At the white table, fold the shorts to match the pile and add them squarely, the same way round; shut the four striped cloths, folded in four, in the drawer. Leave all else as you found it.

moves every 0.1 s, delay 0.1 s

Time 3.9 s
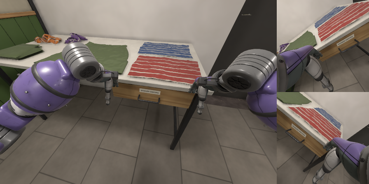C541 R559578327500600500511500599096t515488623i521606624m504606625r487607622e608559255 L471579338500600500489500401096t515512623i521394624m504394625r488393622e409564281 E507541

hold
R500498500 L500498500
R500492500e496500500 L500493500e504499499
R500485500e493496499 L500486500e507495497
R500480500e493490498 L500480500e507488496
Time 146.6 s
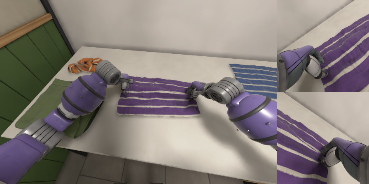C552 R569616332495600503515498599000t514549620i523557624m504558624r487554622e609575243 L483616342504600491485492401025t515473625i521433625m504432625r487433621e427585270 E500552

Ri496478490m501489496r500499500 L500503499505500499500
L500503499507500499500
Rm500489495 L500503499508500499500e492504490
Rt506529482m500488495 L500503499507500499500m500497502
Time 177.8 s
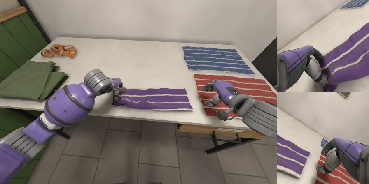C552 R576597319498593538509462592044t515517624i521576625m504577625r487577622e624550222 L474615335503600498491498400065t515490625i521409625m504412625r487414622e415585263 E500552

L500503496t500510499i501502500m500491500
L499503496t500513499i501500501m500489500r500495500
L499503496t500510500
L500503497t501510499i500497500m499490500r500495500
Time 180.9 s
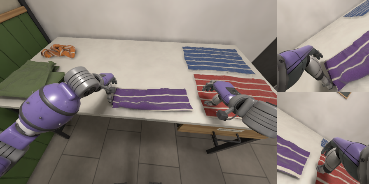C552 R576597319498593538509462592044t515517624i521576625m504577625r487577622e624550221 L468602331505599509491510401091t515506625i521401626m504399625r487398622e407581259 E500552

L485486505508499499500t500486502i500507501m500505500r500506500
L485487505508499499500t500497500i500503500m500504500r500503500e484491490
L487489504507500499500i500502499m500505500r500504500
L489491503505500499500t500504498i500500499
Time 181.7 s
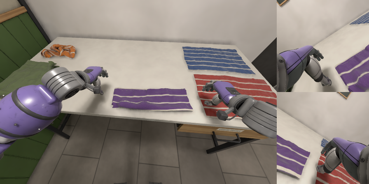C552 R576597319498593538509462592044t515517624i521576625m504577625r487577622e624550221 L459594335507597525492526404078t515500625i521407626m504406625r487405622e398576252 E500552

hold
R498498501i500501500 L500499500m500500499r500502500
R495495505500498500500 L500497501501502500500t500494501i500505501m500503500
R490491509500496499500t500499500r500501500 L500493503502503500500t500500499i500501500m500502500r500501500
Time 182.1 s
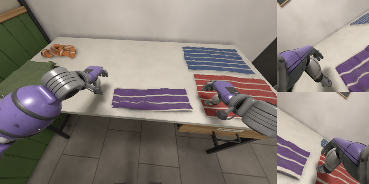C552 R576596320498593538509462592044t515517624i521576625m504577625r487577622e624550222 L459594335507596526492526404080t515501625i521406626m504406625r488406622e398576252 E500552

R485487514501494499500 L499489504503504500500t500498499i500503499m500503500r500503500
R481485516502492499500i500501500m500501500 L499486505504505500500t500499499m500505500r500504500
R481484517501492499500 L500486505504506500500t500495500i500504500r500504500
R481484517501493499500t500499500r500501500 L500486505504506500500t500494500i500506500m500505500r500504500
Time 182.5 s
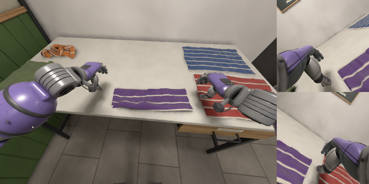C552 R569591326496592539499461592046t515517624i521577625m504577625r487578622e624551228 L459588337509595530486531406072t515497624i521410625m504411625r488410622e396574252 E500552

R480483517501493500500 L499485505504506500500t500494500i500506500m500504500r500505500
R481484516501492500500t500499500i500501500m500501500 L499486504504505500500t500495500i500505500m500505500
R482484517502492499500t500499500 L500486504504505500500t500495500i500504500m500505500r500505500
R481484517502493499500t500499500i500501500r500501500 L500486505504506500500t500495500i500505500m500505500r500505500
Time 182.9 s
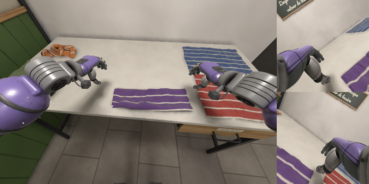C552 R561583333492592539488460591047t515516624i521578625m504578625r487578622e620557237 L459582339511593535478536410059t515490624i521417625m504417625r488415622e394571253 E500552

R481484517502493499500 L500486505504506500500t500496500i500505500m500504500r500505500
R483485515501493499500t500499500i500501500m500501500 L500488504504505500500t500496500i500505500m500504500r500505500
R486488512501494500500 L500490503503504500500t500496500m500503500r500504500
R491493507501497500500 L500494502502502500500t501490499i500506499m500503499
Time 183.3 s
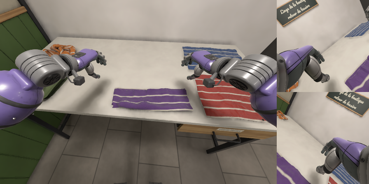C552 R553577340490591541478458588049t515515624i521579625m504579625r487579622e616562247 L459577341514591539470541414047t515485624i521423625m504422625r488421622e392568253 E500552

R496497503 L500497501t500499500i500501500m500501500
Lt500501500i500499500
hold
hold
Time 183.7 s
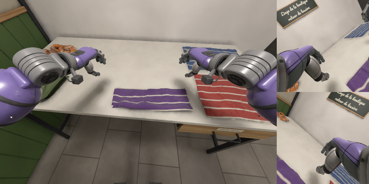C552 R551575341489591541477458588049t515515624i521579625m504579625r487579622e614562250 L459575341514590540469543415044t515483624i521424625m504424625r488423622e392567253 E500552

hold
L500500500
B502502500
B505506501
B508511502
B512515503
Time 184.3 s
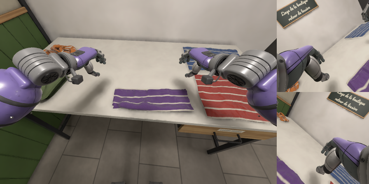C552 R551575341489591541477458587049t515515624i521579625m504579625r487579622e615562249 L459575341514590540469543415044t515483624i521424625m504424625r488423622e392567253 E500552

R499500501 B515519504
B518523504
B521526505
B523529506
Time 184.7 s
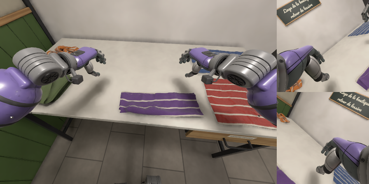C552 R551575342489591541477458587049t515515624i521579625m504579625r487579622e616562248 L459575341514590540470543415044t515483624i521424625m504424625r488423622e393567252 E500552

B526533506
B527535506
B528536507
B529537507
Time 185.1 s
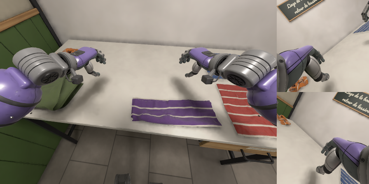C552 R551575342489591541477458588049t515515624i521579625m504579625r487579622e617562248 L459575341514590540470543415044t515483624i521424625m504424625r488423622e394567252 E500552

B530537507
B530538507
B529537507
B529536507
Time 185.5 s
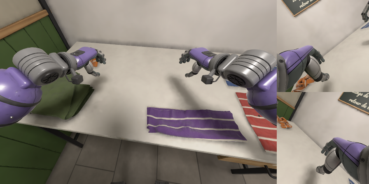C552 R551575341489591541477458588049t515515624i521579625m504579625r487579622e617562247 L459575341514591540470543415044t515483624i521424625m504424625r488423622e394567252 E500552

B527534506
B525532506
B523530506
B521527505
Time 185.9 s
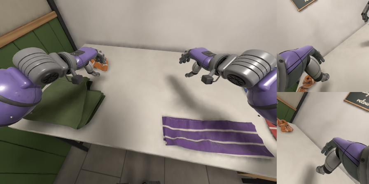C552 R551575341489591541477458588049t515515624i521579625m504579625r487579622e616562248 L459575341514591540470542415044t515483624i521424625m504424625r488423622e393567252 E500552

B519524504
B516519503
B512515503
B509511502
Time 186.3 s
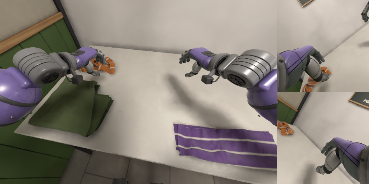C552 R551575341489591541477458588049t515515624i521579625m504579625r487579622e616562249 L459575341515591540470543415044t515483624i521424625m504424625r488423622e393567252 E500552

B505507502
hold
hold
hold
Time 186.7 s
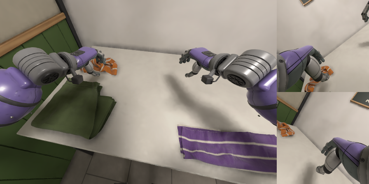C552 R551575341489591541477458588049t515515624i521579625m504579625r487579622e615562249 L459575341515591540470543415044t515483624i521424625m504424625r488423622e392567253 E500552

hold
hold
L495501503500497499500t500499500r500501500
L490502506500493497500t500500501r500502500
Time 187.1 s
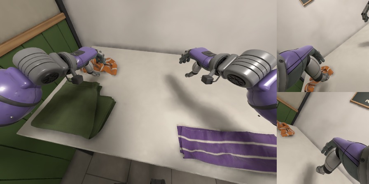C552 R551575341489591541477458588049t515515624i521579625m504579625r487579622e615562250 L459575341514590540470543415044t515483624i521424625m504424625r488423622e392567253 E500552

L484504510499488495500t500494500i500503500m500501500
L480504514499485494500t500498500i500501500m500502500
L479504515499485494500t500494499i500503500r500501500
L478505515499484494500t501489498i500506499m500504499r500502500
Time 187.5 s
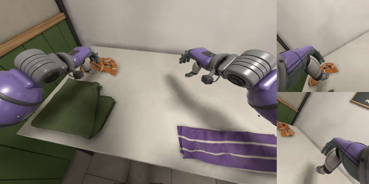C552 R551575342489591541477458588049t515515624i521579625m504579625r487579622e614562250 L451577346514590542490543410039t515479624i521426625m504425625r488425622e393570252 E500552

L478504514499484495500t500499500i500501500m500501500
L478505514499484495500t500496500i500502500m500502500r500502500
L478505514499484494500t499506501i500498501m500500501
L479505514499484494500t499503501i500500501m500501501r500501500
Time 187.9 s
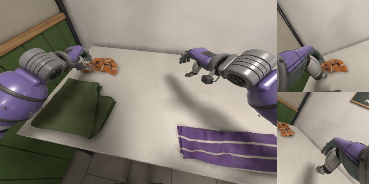C552 R551575342489591541477458588049t515515624i521579625m504579625r487579622e614562250 L441579353512590543515541410030t516474624i521429625m504428625r488427622e396574253 E500552

L478504515499484494500m500501500r500501500
L478504515499484494500i500502500m500502500r500502500
L478505515499483494500
L479505514499484494500t500498500m499500500
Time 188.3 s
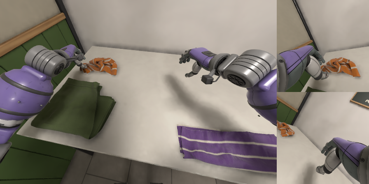C552 R551575342489591541477458588049t515515624i521579625m504579625r487579622e614562250 L432581359510589544540537416033t515477625i521429626m504429625r488429622e401577256 E500552

L480507512499484494500t500499500m500501500
L483510511499484494500t500498500i500501500r500501500e510503508
L484511510499484493500t500499500m500502500e511503509
L484511509499485493500m500501500r500501500
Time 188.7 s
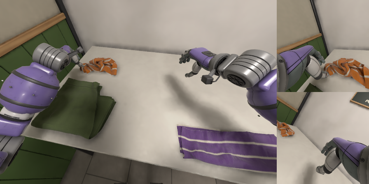C552 R551575342489591541477458587049t515515624i521579625m504579625r487579622e614562250 L423584365508589545562530428031t515476625i521430626m504430625r488430622e406579260 E500552

L485512509499485493500i500501500m500501500
L485512510499485493500t500498500r500501500
L485511509499485493500t500499500i500501500m500501500
L484512509498484492500t500498500r500502500
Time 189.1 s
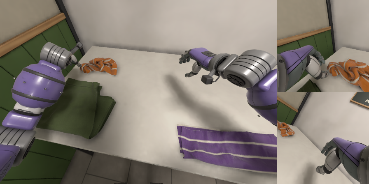C552 R551576342489591541477458588049t515515624i521579625m504579625r487579622e614562250 L417590369508589545580521443028t515475625i521431626m504431625r488431622e411581265 E500552

L484512510499484492500t500499500i500501500m500501500
L484512509499485493500
L485511509499485493500i500502500m500501500
L486512510499485493500t500499500i500502500m500502500r500501500
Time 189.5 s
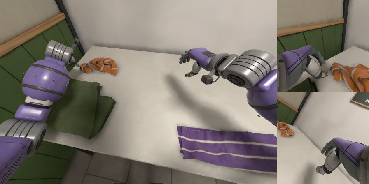C552 R551576342489591541477458588049t515515624i521579625m504579625r487579622e614562250 L410595372508589545593510463026t515474625i521432626m504432625r488433622e417580270 E500552

L488517512499488494500
L492523513499491496500t500498500m500501500r500501500
L497524512499495498500i500501500m500501500
L501520510
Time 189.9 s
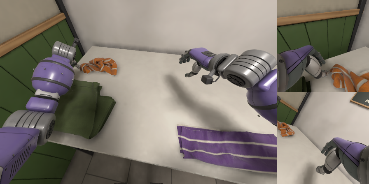C552 R551576342489591541477458588049t515515624i521579625m504579625r487579622e614562250 L405603378508589545598501479023t515472625i521434625m504434625r488434622e423578276 E500552

L501512506
hold
L500500500
hold
hold
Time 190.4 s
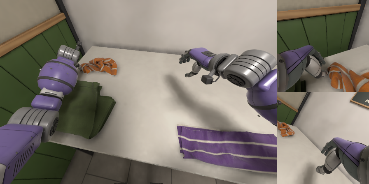C552 R551576342489591541477458588049t515515624i521579625m504579625r487579622e614562250 L405607380508589545598502479022t515472625i521435625m504435625r488434622e425577278 E500552

hold
hold
L501500500
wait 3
L500503501r500501500
L500506503t500499500i500501500m500501500
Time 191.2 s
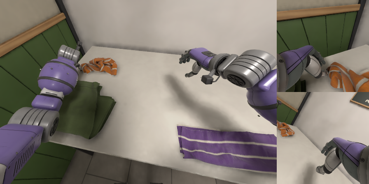C552 R551576342489591541477458588049t515515624i521579625m504579625r487579622e614562250 L406608380508589545598502479022t515472625i521435625m504435625r488434622e425577278 E500552

L500509505
L500512506t500498500r500502500
L500512505i500501500m500501500
L500510505
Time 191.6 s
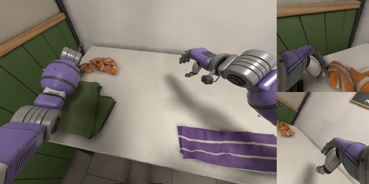C552 R551576342489591541477458588049t515515624i521579625m504579625r487579622e614562250 L406611382508589544598501479020t515471625i521436625m504435625r488435622e427577279 E500552

L500506503
hold
hold
L500501500t500496499i500502500m500501500r500505500
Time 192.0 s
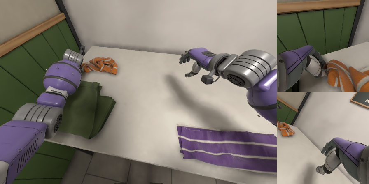C552 R551576342489591541477458588049t515515624i521579625m504579625r487579622e614562250 L406614383508589544598502479018t516469625i521436625m504436625r488436622e428576281 E500552

Lt500490497i500505498m500503499
Lt501487496i500507498m500504499r500505500
Lt501488496i500506498
Lt501486494i500508497m500504498
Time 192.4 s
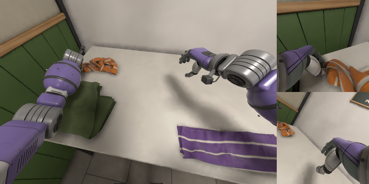C552 R551576342489591541477458588049t515515624i521579625m504579625r487579622e614562250 L406614383508589545598502479006t516461622i521441624m504439625r488441622e428576281 E500552

Lt502479490i499513495m500507497r499501500
Lt503475486i499516493m500508496r499501500
Lt505473484i499519492m500507497r500502500
Lt506475485i499520491m501506498r500503500
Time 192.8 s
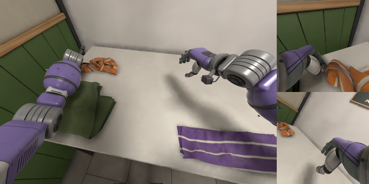C552 R551576342489591541477458588049t515515624i521579625m504579625r487579622e614562250 L406614383508589545598502479000t514452619i520443624m504445622r487442622e428576281 E500552

Lm501506498
Lt506477486i497519491m501507498r500503500
Lt504483489i494514493m500507497
Lt503490495i496508497m500506498r500502500
